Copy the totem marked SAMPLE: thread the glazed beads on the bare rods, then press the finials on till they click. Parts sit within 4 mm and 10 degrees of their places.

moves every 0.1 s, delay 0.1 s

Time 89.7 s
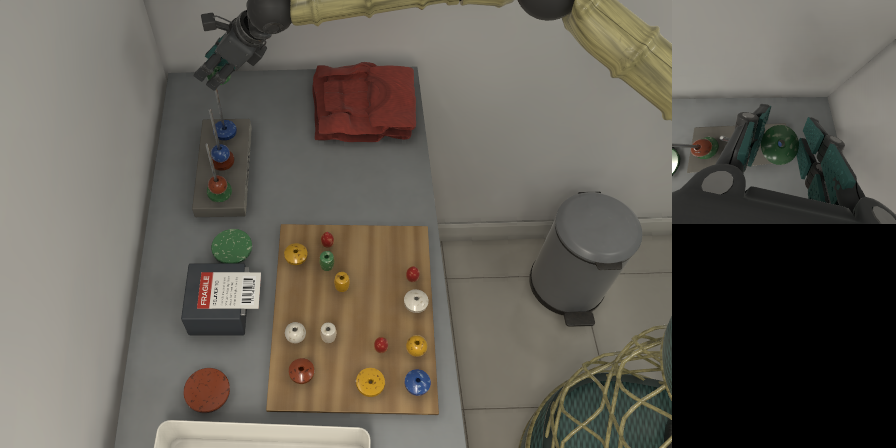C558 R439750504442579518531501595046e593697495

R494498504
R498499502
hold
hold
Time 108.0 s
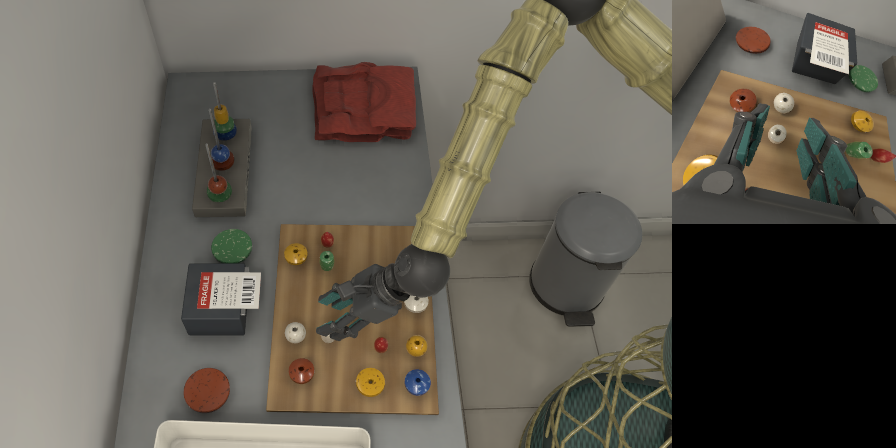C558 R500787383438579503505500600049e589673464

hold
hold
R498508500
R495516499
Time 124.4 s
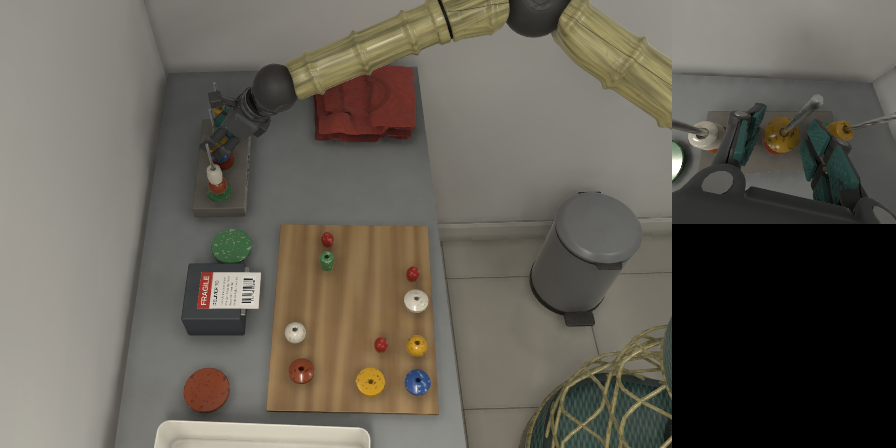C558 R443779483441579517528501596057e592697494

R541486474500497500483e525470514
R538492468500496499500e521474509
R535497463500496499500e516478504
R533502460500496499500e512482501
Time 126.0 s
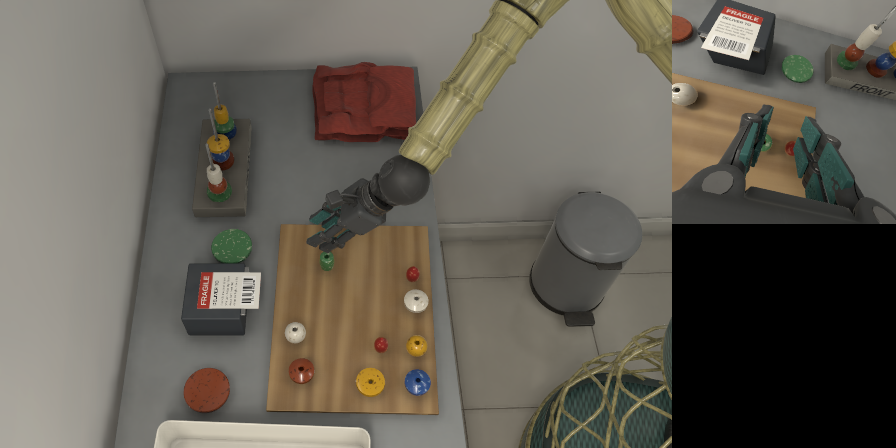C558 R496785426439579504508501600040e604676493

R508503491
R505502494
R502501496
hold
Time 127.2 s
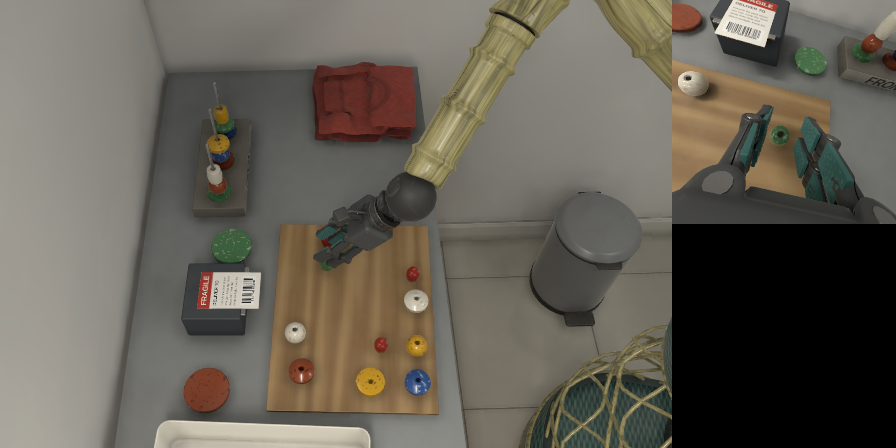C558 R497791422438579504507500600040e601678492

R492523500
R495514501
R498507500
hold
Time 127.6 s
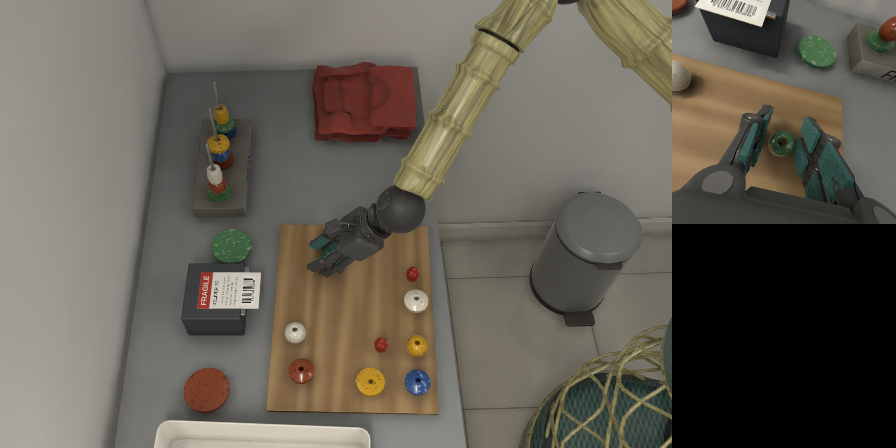C558 R494800422438579504507500600040e596684490

hold
R500499500500500500484
hold
hold
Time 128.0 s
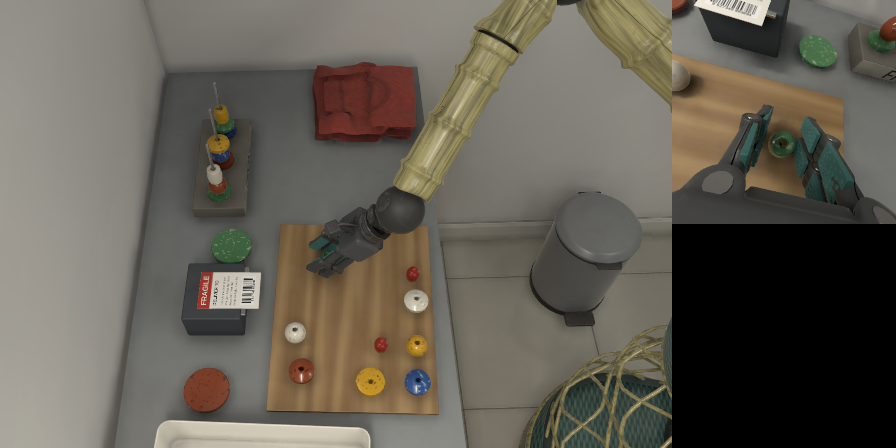C558 R494800422438579504507500600035e596685490

hold
hold
R501500500500500500494
hold
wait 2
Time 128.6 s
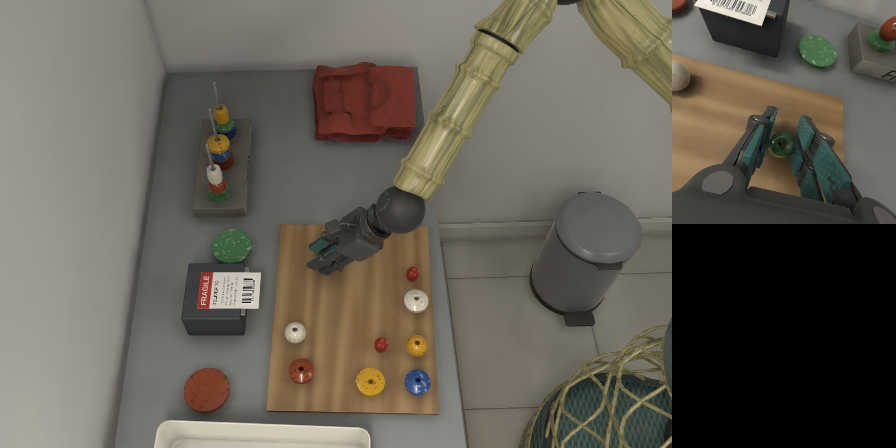C558 R494800422438579504507500600029e596685490

R500495500
R499487500
R497473502e510486501
R495462505e514481502
R488458512500502500500e516480503
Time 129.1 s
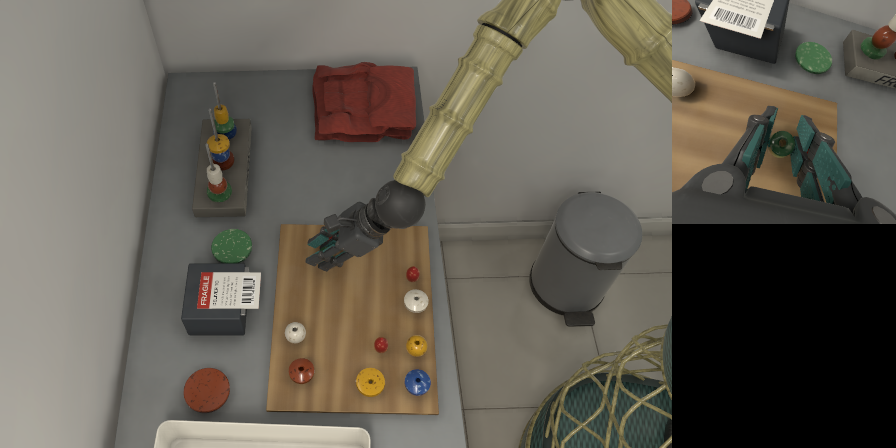C558 R493794423438579504507500600029e598681491

R481459520500503500500e514484503
R475464526500503500500e511490504
R471469530500503500500e507495504
R469473532500503500500e503500504
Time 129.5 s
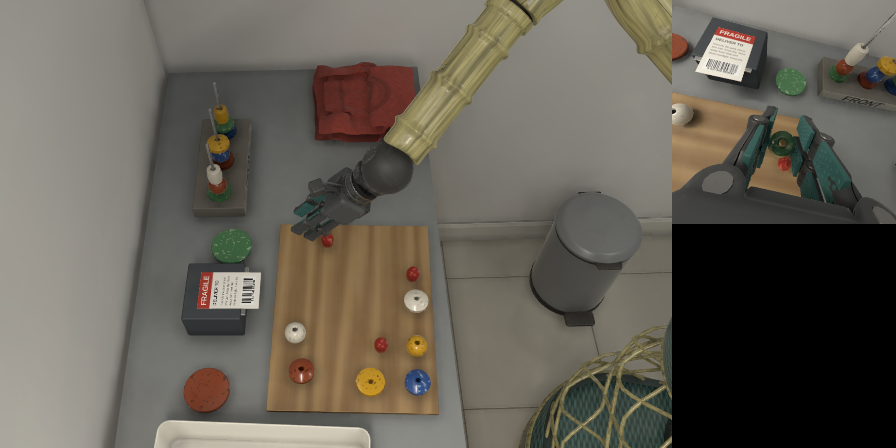C558 R486777431439579506510501599029e604675492

R468476534500504500500e500503504
R467478535501504501500e498506503
R467479535501504501500e496508502
R467479535500504501500e494509501
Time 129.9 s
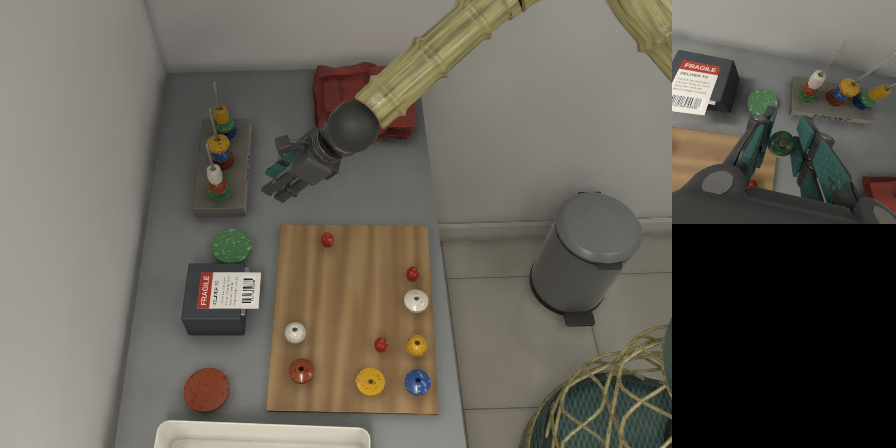C558 R472766446439579509516500599029e604676494

R467480535500505501500e492510499
R467482535500505501500e490513498
R467482534501504501500e488514496
R468483534501503501500
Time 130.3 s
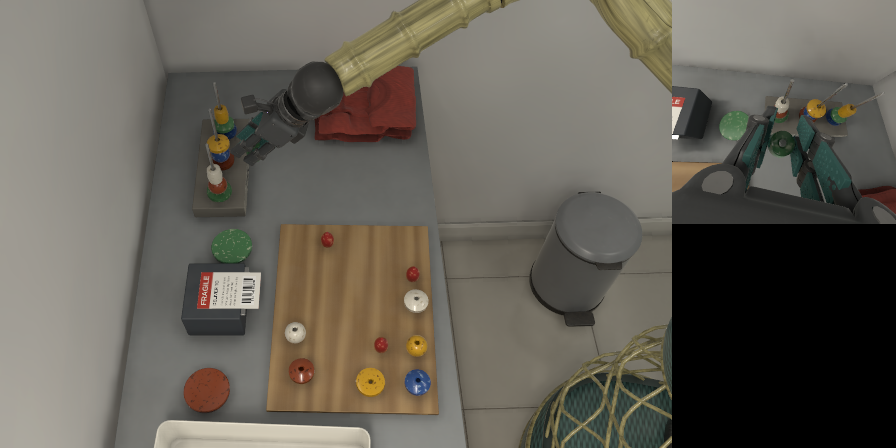C558 R456757464440579513523501597029e599683493

R470483531500503501500
R474486527
R477488523501502501500
R481489520501502501500
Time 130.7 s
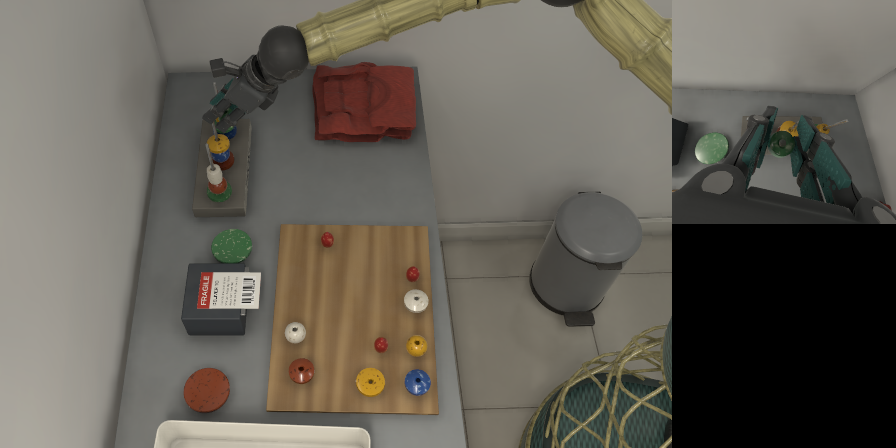C558 R445751476441579515526501597029e595687491

R484491516
R488493511
R492495507
R496497504
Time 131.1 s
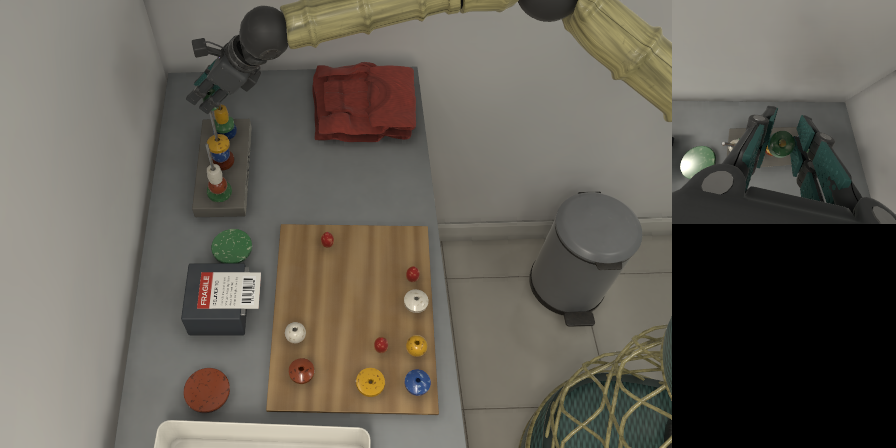C558 R438747484441579516528501596029e590692488

R498498502
hold
hold
hold
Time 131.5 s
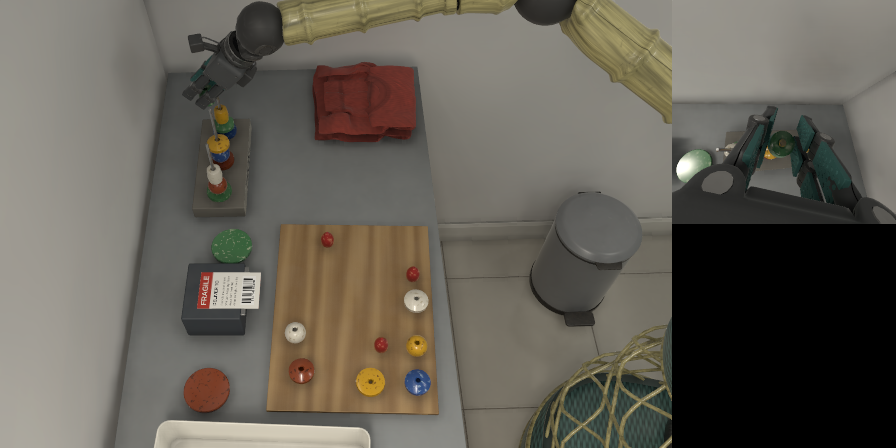C558 R436747485441579517528501596029e589693487

R500506499e499505503
R500513499e498508504
R500517500
R500516500
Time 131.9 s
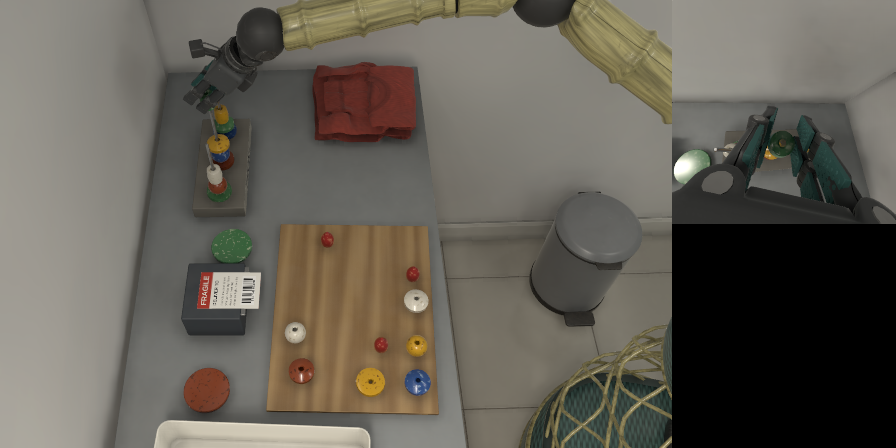C558 R436751485441579517528500596029e589695488

R501522500
R501532499
R500539499e496514503
R500540500e495516503
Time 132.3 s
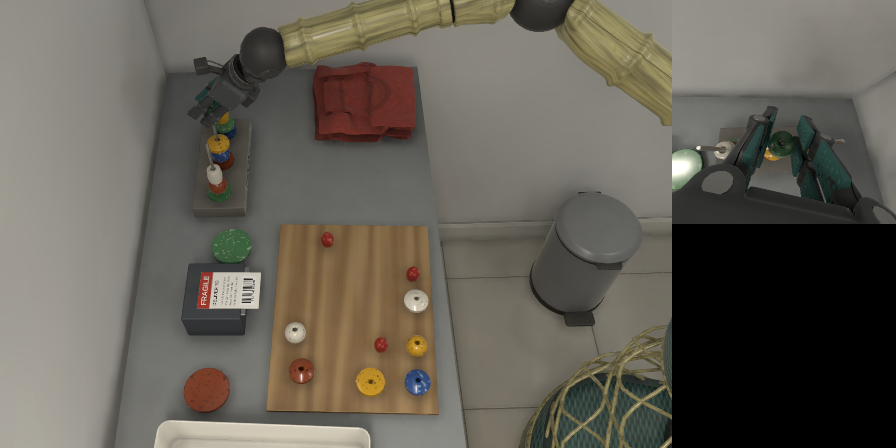C558 R436762485441579517528501596029e588697489

R501531500e496513502
R501519499e498508501
R501508499
hold
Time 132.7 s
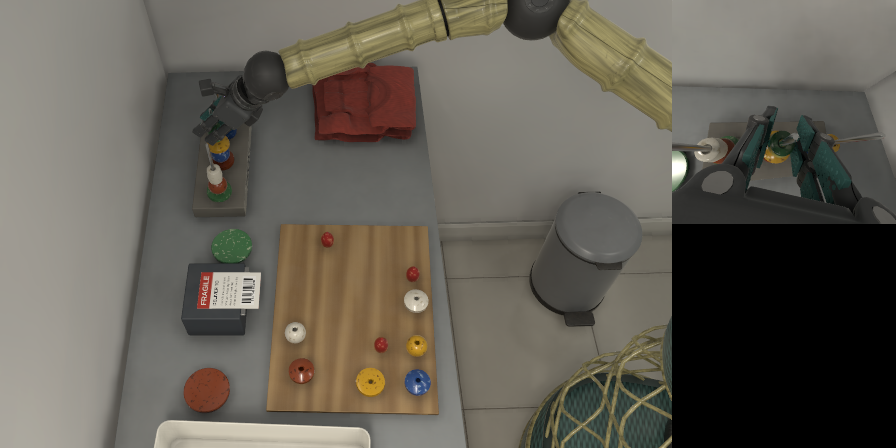C558 R436774485440579517528501596029e587703490

hold
R500500499500500500512
hold
hold
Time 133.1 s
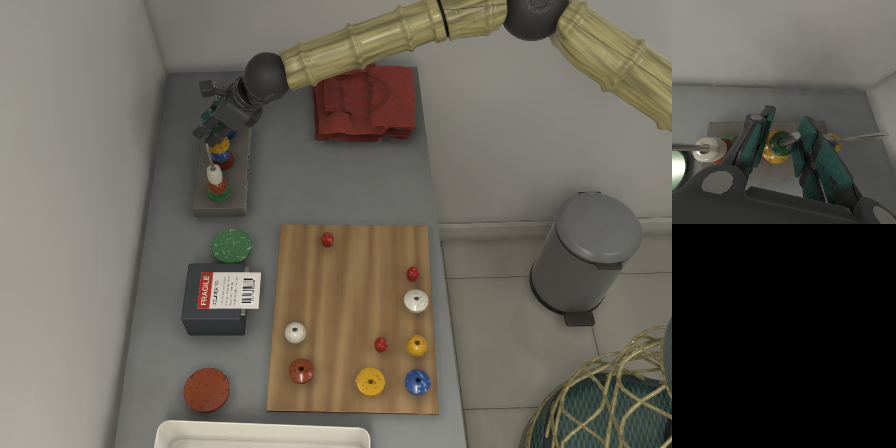C558 R436775485440579517528501596041e586703490

hold
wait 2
R505497498
R512494496
R523488491
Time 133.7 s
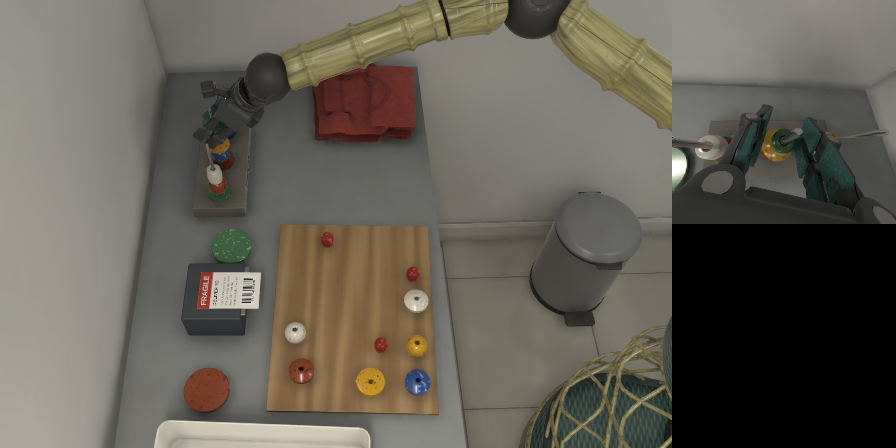C558 R438774484440579517528501596041e588701491

R532485484e521471513
R535485473e522470511
R533489464500498499517e517472504
R527495456e510477496
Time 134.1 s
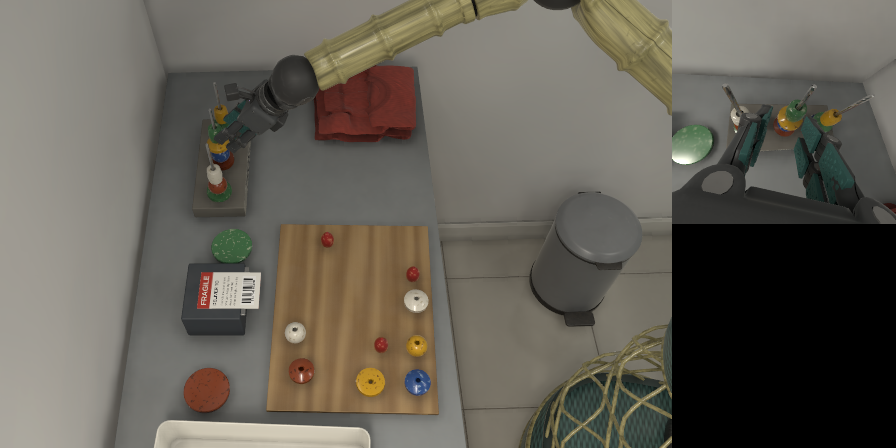C558 R451769475440578516527501596041e595691495

R522499452500498499500e504482490
R519504450500497499500e500485486
R518506449500497499500e497487485
R517508450500497499500e495489484
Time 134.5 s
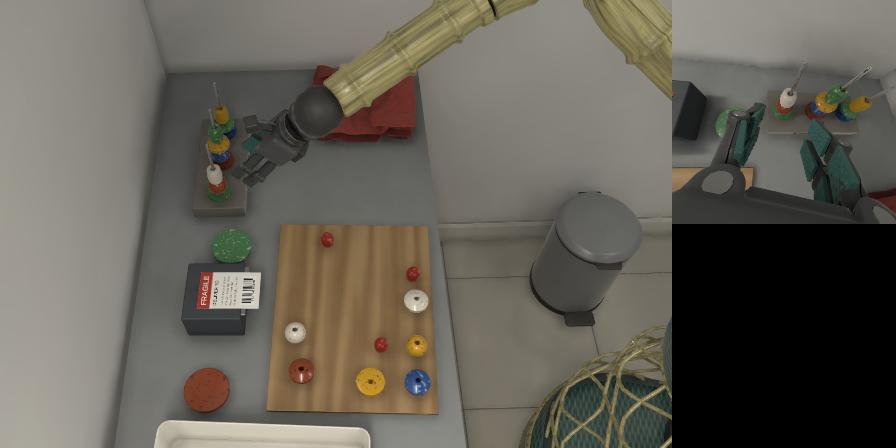C558 R460769455440578514523500597058e598682491

R517509450500497500500e495490483
R517511451499497500500
R517512451499496499500
R517512451500496499500e491495480
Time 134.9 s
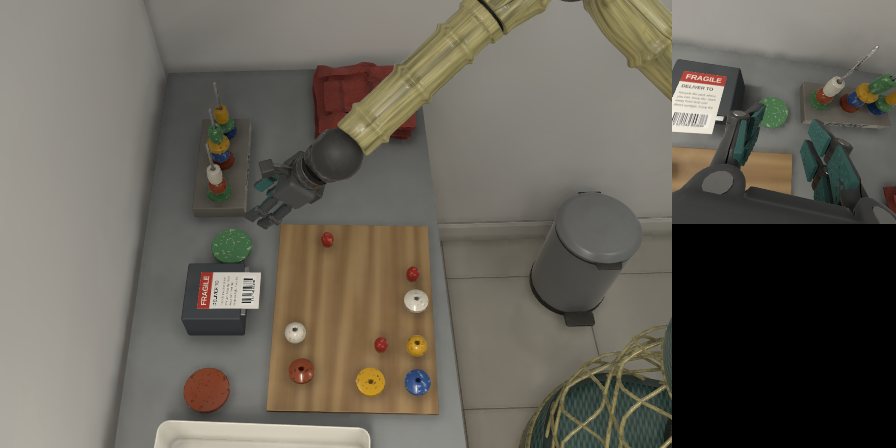C558 R468774431439579511518501598058e595676481

R517513451500497500500e490497479
R517513452500497500500e490497477
R517513452500497500500e490498476
R516512454500497500500e489499476
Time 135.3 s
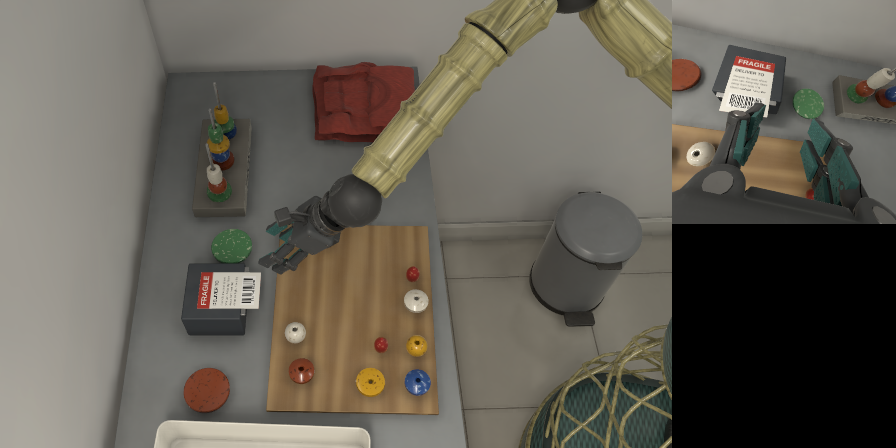C558 R475779412439579509514500599058e592675474

R515512457500497499500e490500477
R513511461e491501479
R512510466500498500500
R510508472
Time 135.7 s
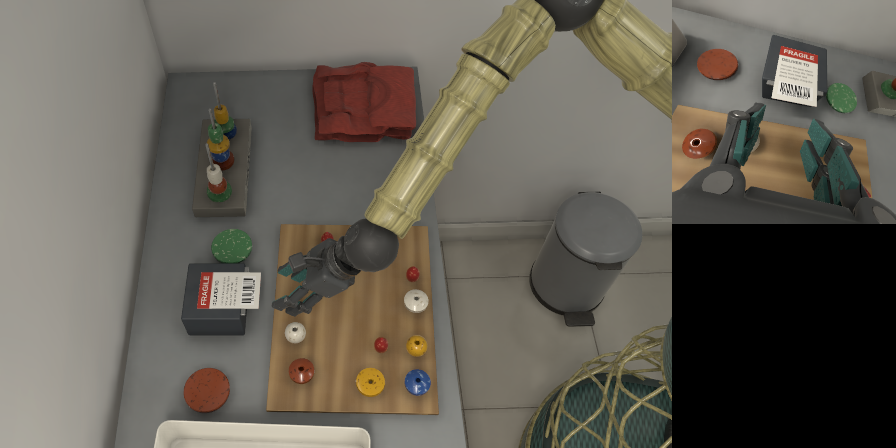C558 R481784394439579507511500599058e587675463

R508506477
R506504483
R505503488
R503502493
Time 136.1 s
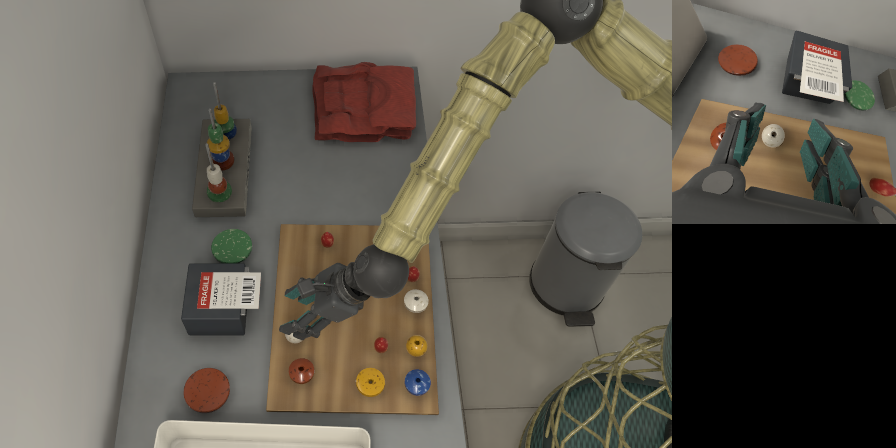C558 R484786385438579506510500599058e585675456

R501501496
R500500498
hold
hold
R498507500
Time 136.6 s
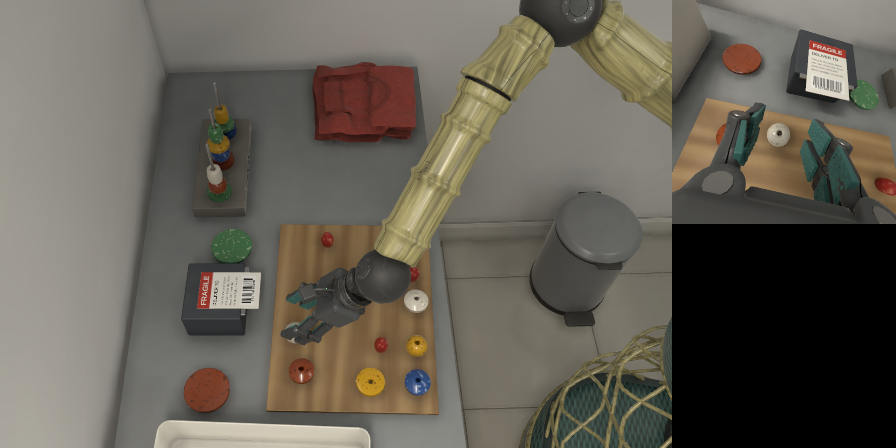C558 R484787383439579506510500600058e584675455

R495516500e492513500
R492524500
R490527501
R493522500
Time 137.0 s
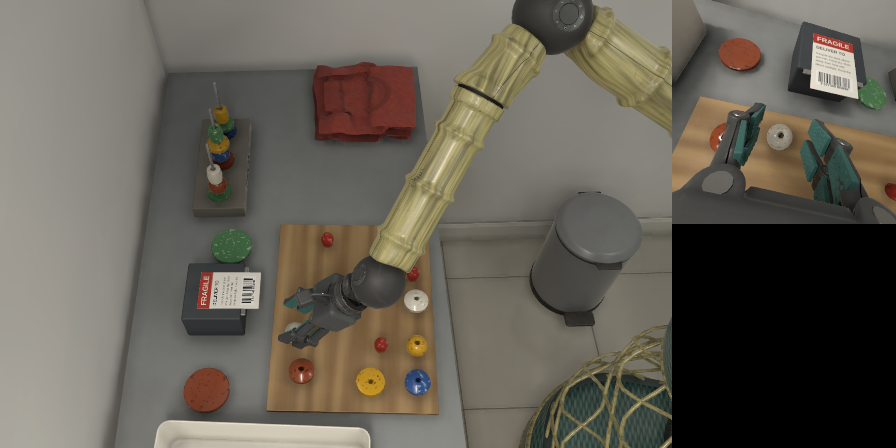C558 R482793383439579506510500599058e581679454

R495514500
R498506500
R500502500
hold
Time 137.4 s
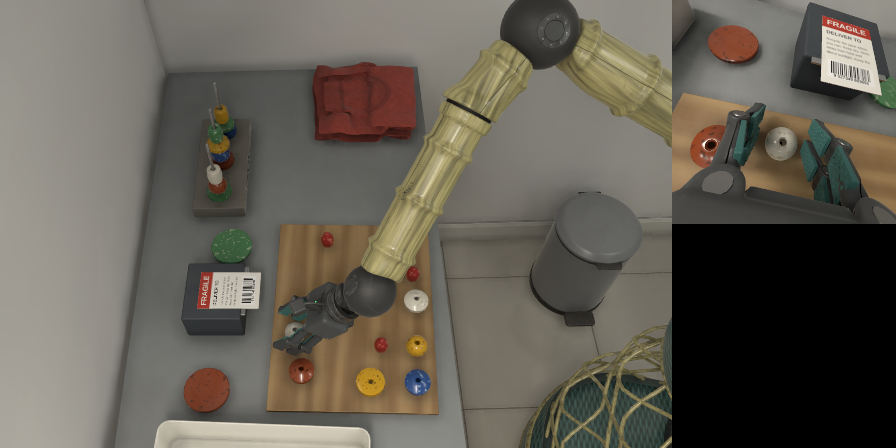C558 R480800383439579506510500599058e578684452

R500500499500500500475
hold
hold
hold
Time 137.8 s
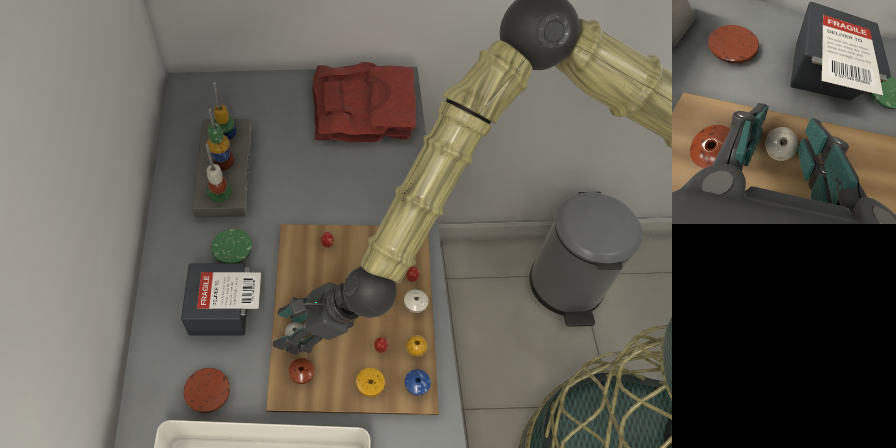C558 R480800383439579506510500599042e578684452

hold
hold
R500494500500500500494
R500487501
R499473507e509488511
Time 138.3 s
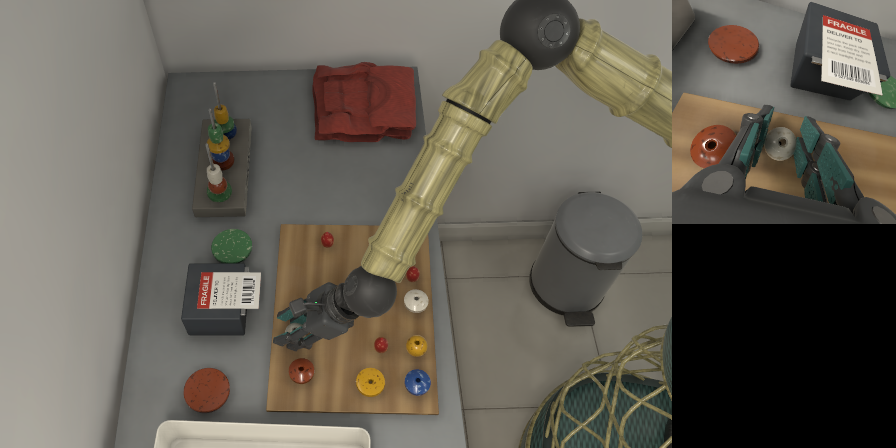C558 R480799383439579506510500599038e579682452

R497463514
R494462527499501500500
R492466537
R490473545500502500500e517491531
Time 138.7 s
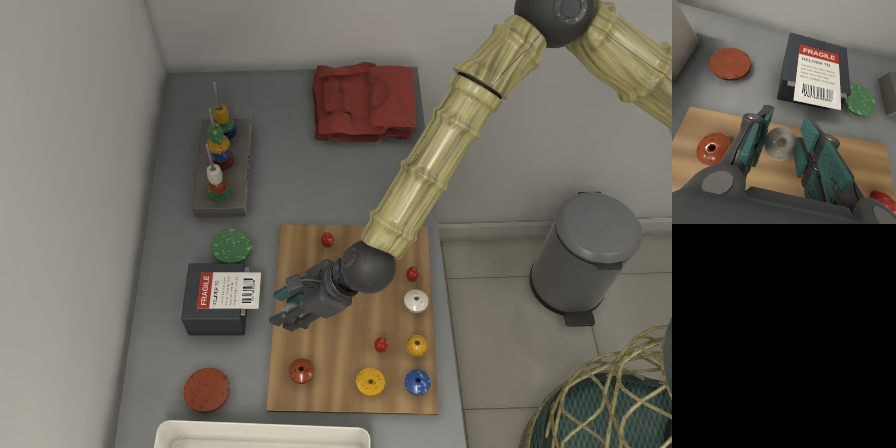C558 R478786390438579506511501599038e584677458

R489477549500503500500e515496531
R488482550500503500500e514499529
R488483549501503500500e514500527
R488483549501503500500
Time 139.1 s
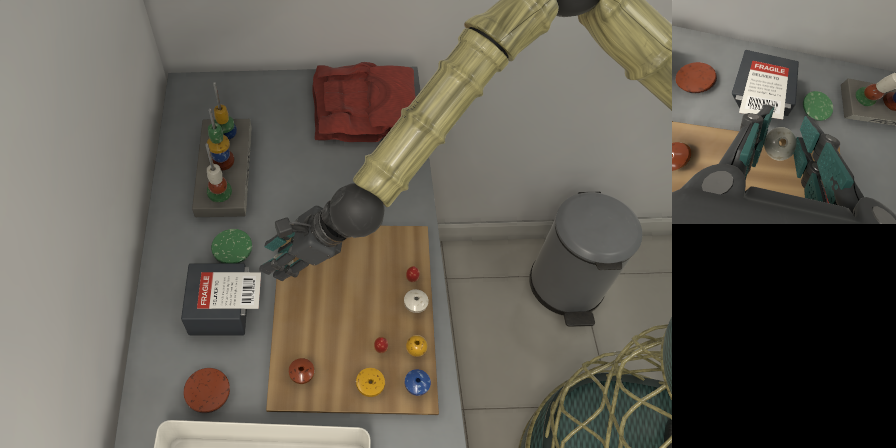C558 R473775413439579508514501599038e593674475

R489483550500503500500
R489483551500503500500e514502525
R489484550500503500500e512505525
R488484550500503500500e511505522
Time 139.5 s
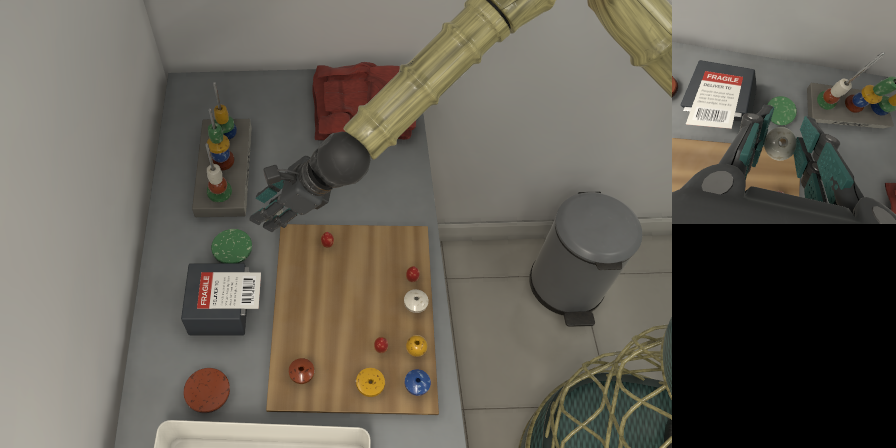C558 R469768433439579511518501598038e598674483

R487484549501503500500e510506519
R486484549501503501500e508508518
R484485549500503501500e506509516
R482486549500503500500e503510513
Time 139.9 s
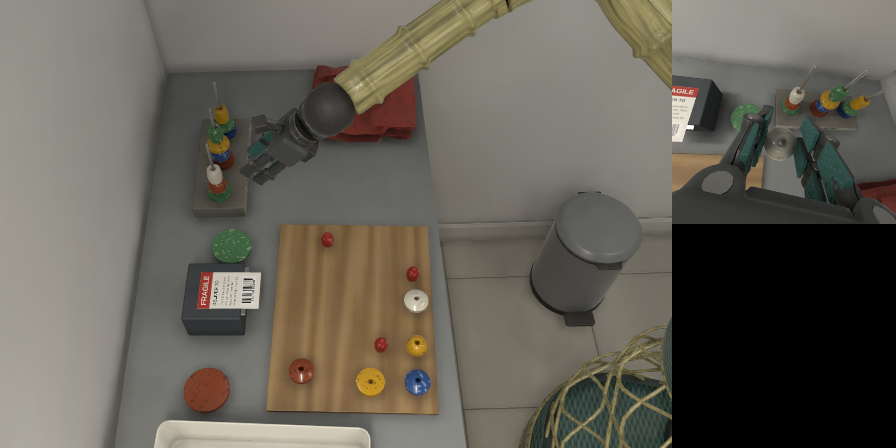C558 R464762455440579514522500597038e602678492

R481487548500503500500e500512510
R479487547501503501500e497514508
R478488546501503501500
R476488544500503501500
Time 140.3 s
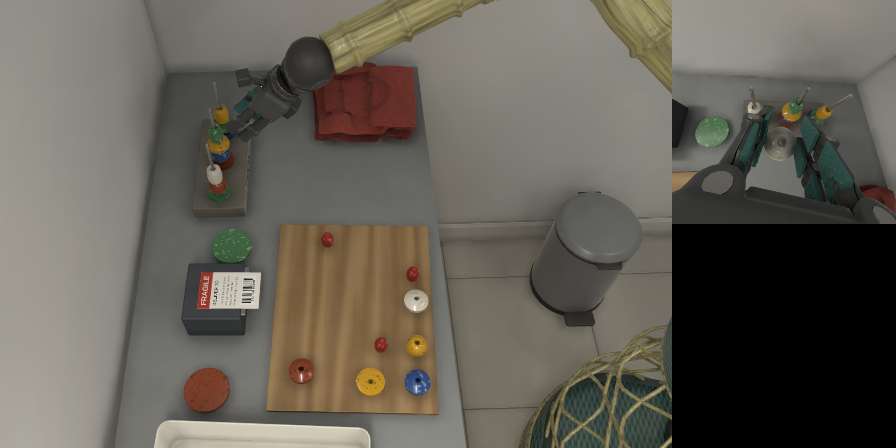C558 R455756476441579516526500596038e602683497

R476491540500503501500
R476492535
R478493530501501500500e485520494
R481495524501501500500e485519493
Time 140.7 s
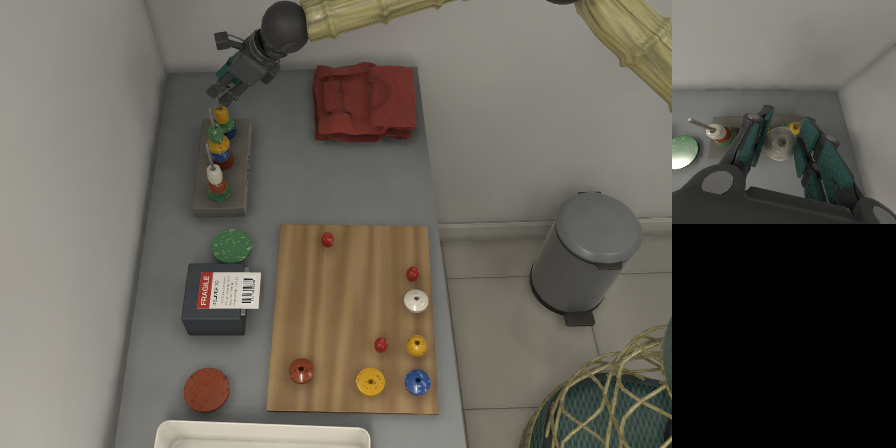C558 R444752497441579518530501595038e595693496

R484497519501501501500
R487497513
R491497509
R495497504
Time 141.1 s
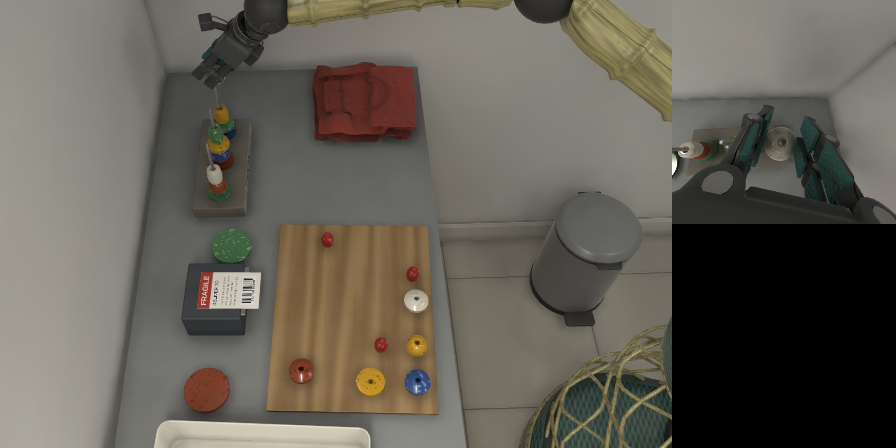C558 R438751504442579518531500595038e591698493

R498499501
R499499500
R500499500
hold
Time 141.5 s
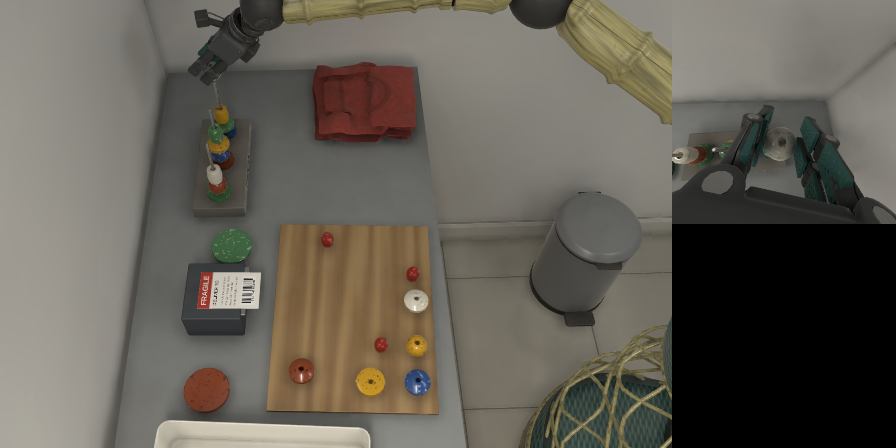C558 R436750506441579519531500595038e590699492

hold
R500506500
R500512501
R500514501
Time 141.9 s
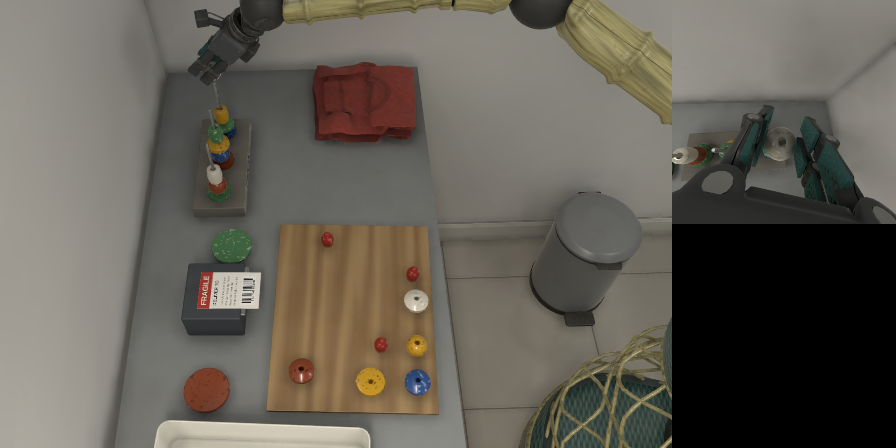C558 R436752506441579519531500595038e590700492

R500512500
R501517499
R501524498e499510504
R500531499e498514505
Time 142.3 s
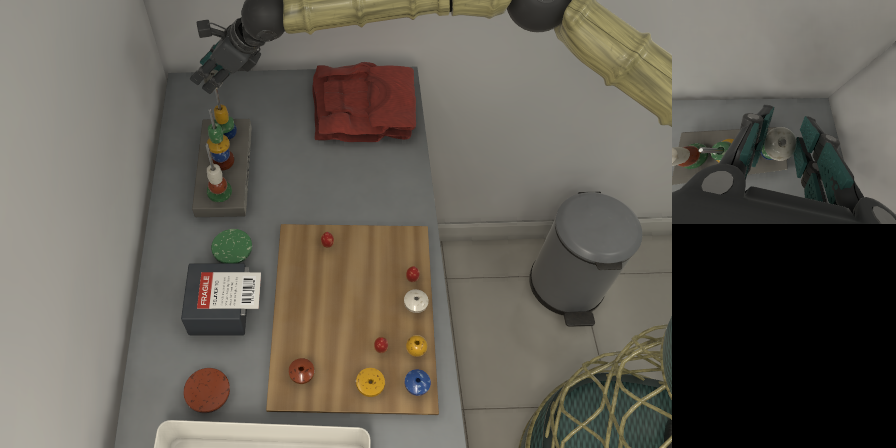C558 R436760506441579519531500595038e589703494

R500534500
R500527499
R501517499
R501507499
